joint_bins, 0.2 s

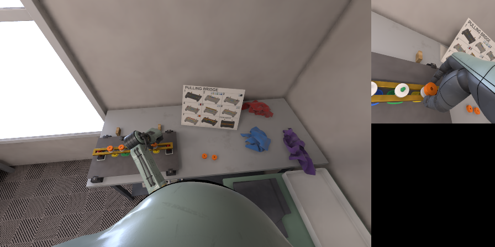R joints -42 9 99 -30 -87 50, 528 282 137, -1 -1 -100, 97 -22 -1, 22, tips 20 28 149, 20 85 150, 8 53 88, -13 48 80. Torso joints 836. Base. Head 10 53. Camera 103 13 948, 60 10 -80, 17 -98 0

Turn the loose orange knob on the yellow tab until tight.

140 119 139 157 152 72 50 128 128 128 128 128 128 128 128 129 128 128 128 128 128 128 128 128 128
